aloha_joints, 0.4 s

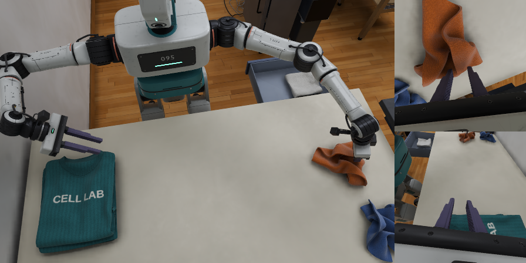R joints 131 92 -119 108 -43 78 -63, 384 -294 993, 14 75 -64, 98 -18 0, 32. L joints 96 56 -106 43 -100 78 -120, 537 669 854, 4 36 -93, -94 32 9, 39. Torso joints 278. Base. Camera 843 -6 1871, -45 7 -89, 18 98 -2
[1.676, 0.971, -1.848, 0.752, -1.750, 1.368, -2.096, 0.30, 2.281, 1.608, -2.075, 1.882, -0.757, 1.362, -1.108, 0.25, 0.278, 0.000, 0.000, 0.000]

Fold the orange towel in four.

[1.652, 0.979, -1.848, 0.775, -1.749, 1.347, -2.073, 0.30, 2.281, 1.608, -2.075, 1.882, -0.757, 1.362, -1.107, 0.25, 0.278, 0.000, 0.000, 0.000]
